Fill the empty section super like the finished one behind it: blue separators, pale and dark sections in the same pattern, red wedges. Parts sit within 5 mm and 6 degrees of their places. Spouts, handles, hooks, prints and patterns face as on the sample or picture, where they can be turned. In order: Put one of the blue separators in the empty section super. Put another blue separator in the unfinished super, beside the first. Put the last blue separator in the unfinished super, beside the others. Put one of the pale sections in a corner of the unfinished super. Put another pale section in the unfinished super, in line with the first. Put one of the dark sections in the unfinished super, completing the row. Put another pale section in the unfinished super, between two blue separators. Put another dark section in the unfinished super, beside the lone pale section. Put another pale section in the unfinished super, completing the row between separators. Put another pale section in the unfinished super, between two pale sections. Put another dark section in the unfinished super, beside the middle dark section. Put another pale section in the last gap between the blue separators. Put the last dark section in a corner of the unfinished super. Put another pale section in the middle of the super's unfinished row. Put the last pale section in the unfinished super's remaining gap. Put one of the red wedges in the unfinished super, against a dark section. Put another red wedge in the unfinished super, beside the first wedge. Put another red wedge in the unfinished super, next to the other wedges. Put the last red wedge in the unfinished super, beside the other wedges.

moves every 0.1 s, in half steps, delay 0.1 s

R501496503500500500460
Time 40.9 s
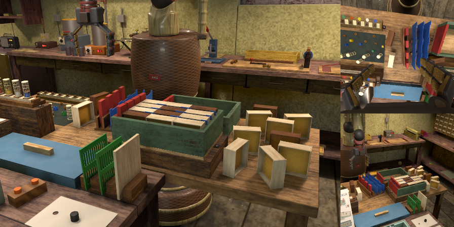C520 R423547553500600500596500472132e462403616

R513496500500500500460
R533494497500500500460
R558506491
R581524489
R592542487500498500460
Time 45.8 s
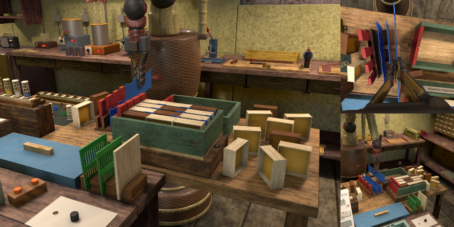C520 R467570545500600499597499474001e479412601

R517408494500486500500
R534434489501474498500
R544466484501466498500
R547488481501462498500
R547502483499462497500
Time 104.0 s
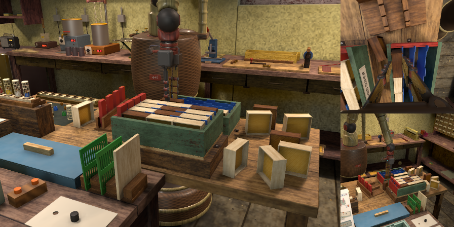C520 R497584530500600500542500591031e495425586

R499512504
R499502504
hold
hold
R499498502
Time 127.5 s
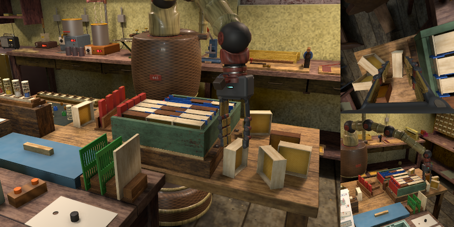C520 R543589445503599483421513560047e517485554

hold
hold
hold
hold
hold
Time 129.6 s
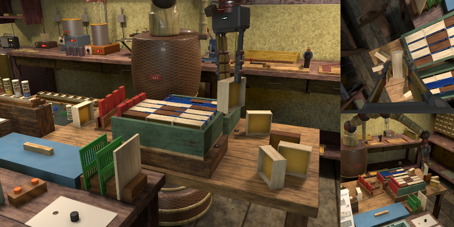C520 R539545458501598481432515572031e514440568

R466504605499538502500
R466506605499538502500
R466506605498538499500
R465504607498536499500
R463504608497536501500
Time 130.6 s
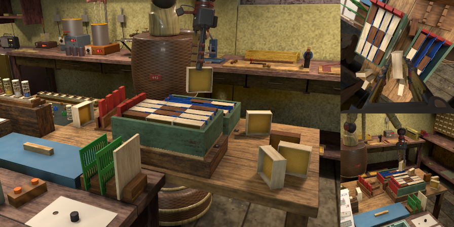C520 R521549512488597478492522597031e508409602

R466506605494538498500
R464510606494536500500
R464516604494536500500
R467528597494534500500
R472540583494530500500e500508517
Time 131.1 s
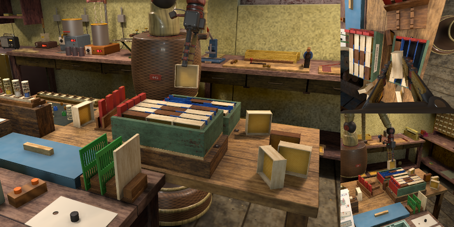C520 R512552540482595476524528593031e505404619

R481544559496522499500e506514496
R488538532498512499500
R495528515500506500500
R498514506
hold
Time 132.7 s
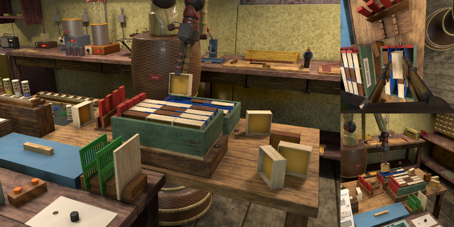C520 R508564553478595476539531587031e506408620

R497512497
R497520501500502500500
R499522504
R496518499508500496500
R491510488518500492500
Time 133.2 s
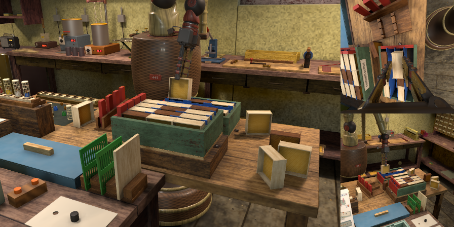C520 R508569552478595477540530587031e507411617

R490512481523500489500
R491520484521500489500
R496534492513500492500
R500544500
R504550501
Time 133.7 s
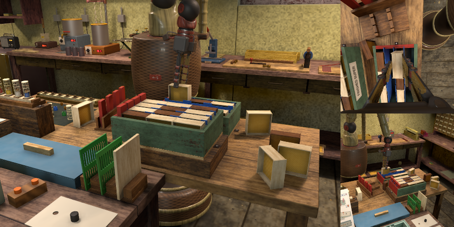C520 R507576548486599493542512590031e506413601

R506546500
R504538501
R499526502498500499512
R497512501
R499502504
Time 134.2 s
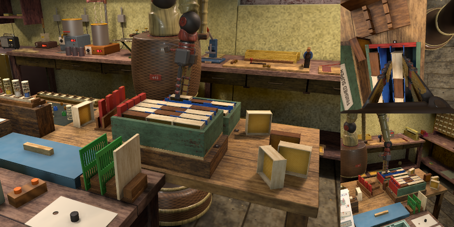C520 R508586548486599493542513590031e508421594

hold
hold
hold
hold
hold
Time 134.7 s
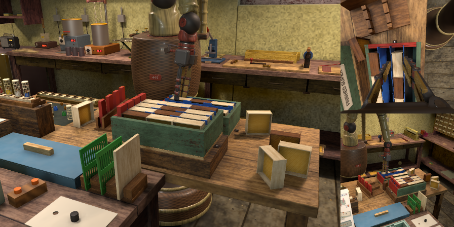C520 R508586548486599493542513590043e508422594

hold
R499472502500500500503
R503446499
R523434489500496500500
R549442475503492499500
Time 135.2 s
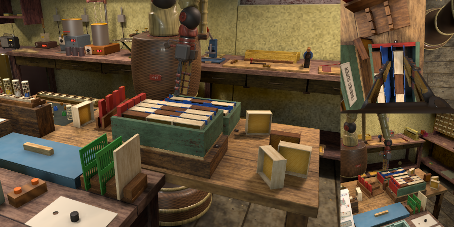C520 R508580547486599492542513590044e507418597

R576464460505488498500
R593488449506486496500
R598504448505484493500
R596506448503484492500
R594506451503486492500
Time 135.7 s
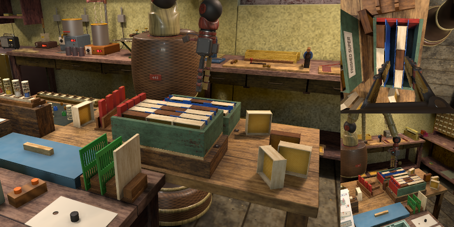C520 R530575535489599495531508595046e516417594

R596506452503486492500
R597508450503484492500
R598508448503484492500
R596510448503486492500
R593510449503486492500
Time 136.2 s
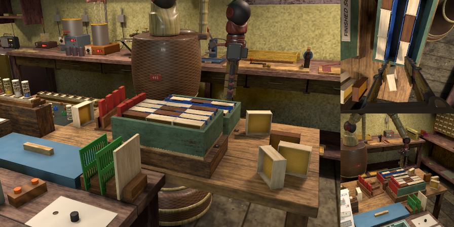C520 R556577522495600497518504598046e528427587

R587512455502486494500
R576514460500488494500
R553514472499492496500
R531514484499494496500
R513508494
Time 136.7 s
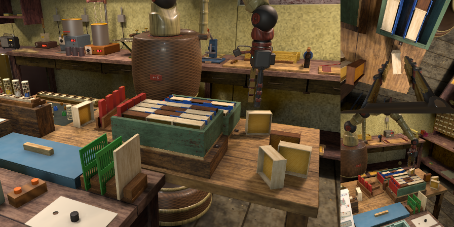C520 R575582511498600499508501600046e537440580

R503504499
R499500502
hold
hold
hold
R497508503
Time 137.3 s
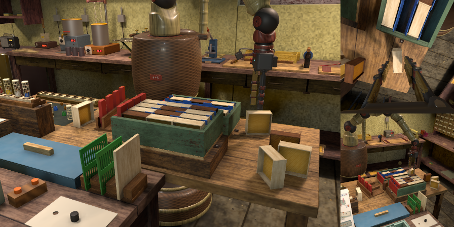C520 R577583510500600499507501600046e538443579

R497522503
R499528504
R500524500
R499512502
hold
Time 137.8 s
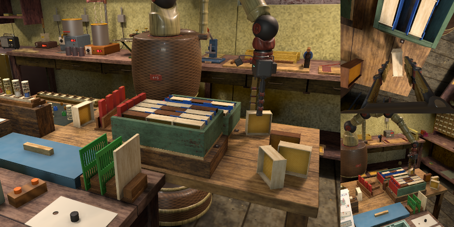C520 R577590510500600499507501600046e539446578

hold
R499496504500500500482
hold
R499498502
hold
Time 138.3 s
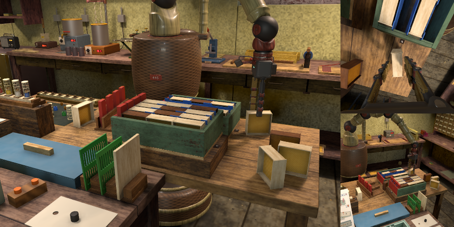C520 R577590510500600499507501600044e539447577

hold
R497496503
hold
hold
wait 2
R499470502
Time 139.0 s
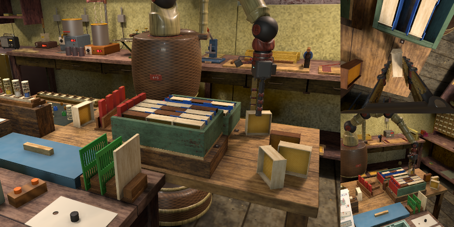C520 R577590510500600499507501600031e539447577

R499440502
R500406500
R497392503
R490386505502502501500
R476394506504506499500
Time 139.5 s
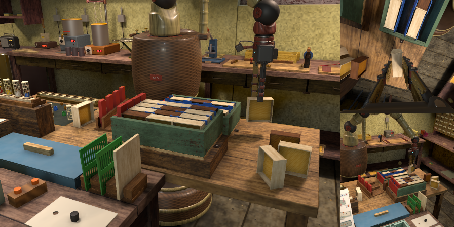C520 R577574510500600498507502600031e537436582

R443420509508516496500
R410452514512524496500
R388484521515528495500
R388500521516530497500
R396512522515530499500
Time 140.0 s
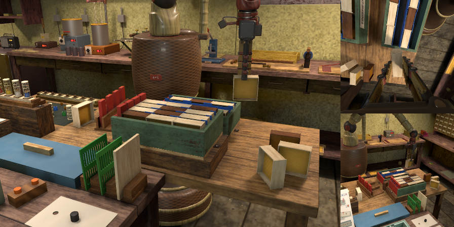C520 R560557513504600505522494597031e524423586

R410516518513526498500
R435518515509518499500
R461516509504510499500
R481512506
R492506504
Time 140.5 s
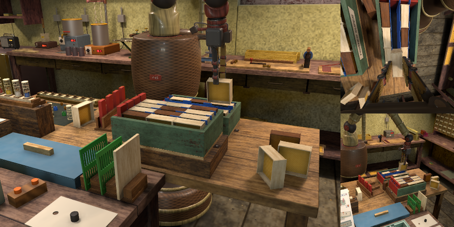C520 R540562516508599514541484590031e513423583

R497500503499500502500
hold
hold
R498502506500502500500
R499510508
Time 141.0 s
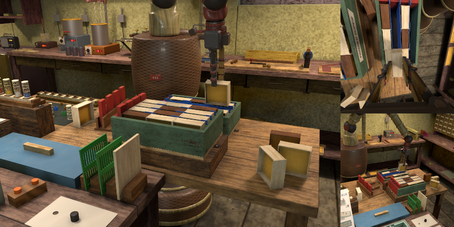C520 R539563517507599514541484590031e513424583

R498518506
R497520501
R500516506490500503500
R505512517483500506500
R507510522477500511500
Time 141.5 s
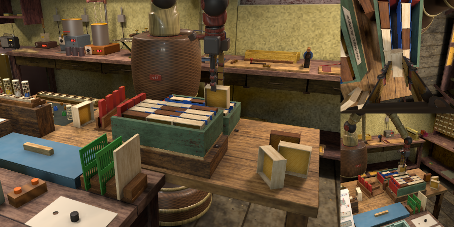C520 R539568517506599513542486590031e514426582

R507516522479500510500
R506534513487500506500
R505548504
R504556499
R504552499
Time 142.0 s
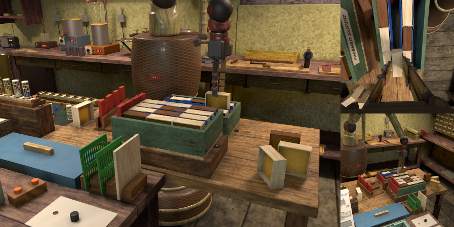C520 R541576521499600499543501590031e519426585

R501538503
R501524504498500499512
R499508502
R499502504
hold
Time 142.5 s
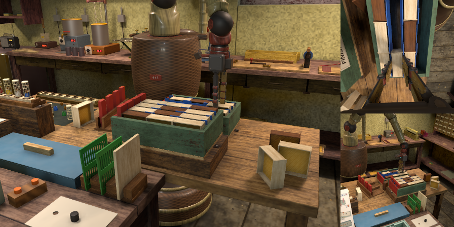C520 R542586520500600499543501590031e520432581

hold
hold
R499500504
hold
hold
R499474504500500500503
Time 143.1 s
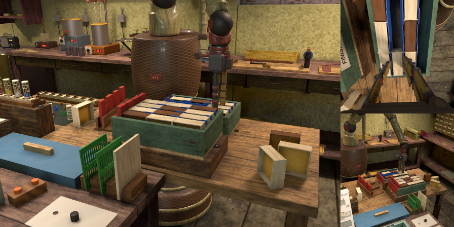C520 R542586520500600499543501590043e520432581

R503450499
R522442470498500499500
R543456441498498499500
R560478417496498499500
R565494409
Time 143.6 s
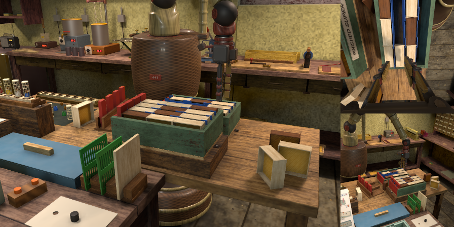C520 R546577514500600498542502591046e521430582

R566504411495500496500
R566502411
R564502413492498497500
R564504413492498497500
R566508413493498495500
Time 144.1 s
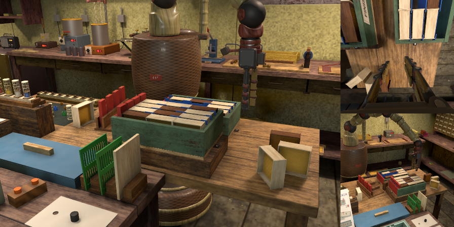C520 R564577490501600495541504591046e529445572

R564508413493500495500
R558510421
R551512429494500498500
R536514449494498498500
R521512471
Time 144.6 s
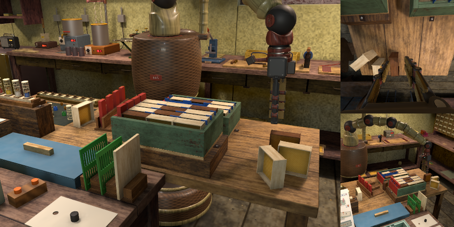C520 R580581468503600492541506591046e537471563

R509506488
R503502497
R499500502
hold
R498496506498500499500
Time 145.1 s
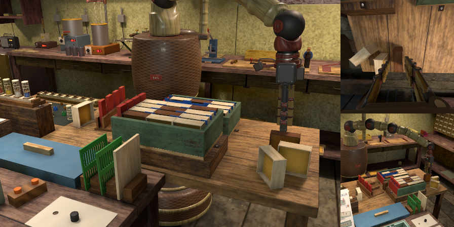C520 R583584463504599491540507591046e538481561

hold
hold
R497506508
R497518508
R495526507502498501500
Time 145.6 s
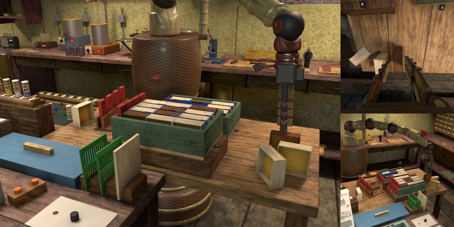C520 R583584463504599490540508591046e538481561

R496520505500498500482
R496512505
R498500506
hold
R497496508
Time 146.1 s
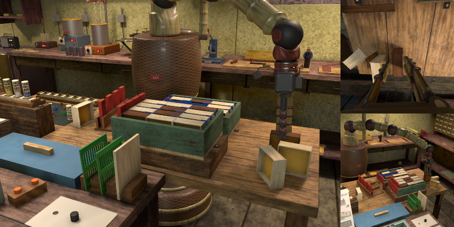C520 R583590463504599490540507592041e538485561

hold
hold
hold
hold
R498470506
R498440506
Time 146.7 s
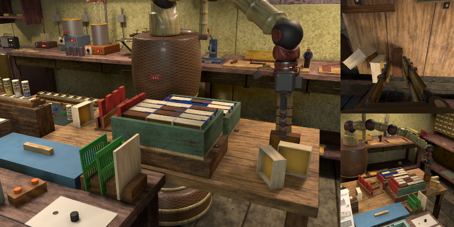C520 R583590463504599490540508592031e538485561

R499402502
R495390509
R483386517
R469398531503502499500
R447426551505502498500
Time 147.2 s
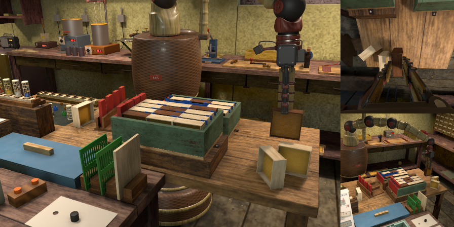C520 R582568464504599490540508592031e537466564

R430456568507500498500
R420480579507500498500
R419490583507502498500
R416496584509502499500
R417498583509500499500
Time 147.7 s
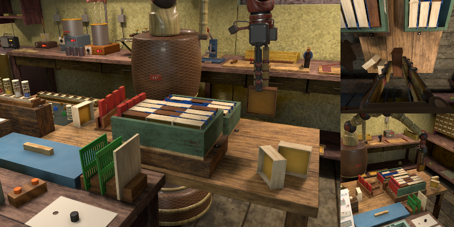C520 R565558481506600493541503591031e526439573

R417498583509500499500
R417498583507500498500
R417498583507502498500
R417498583507502498500
R417500583507500498500
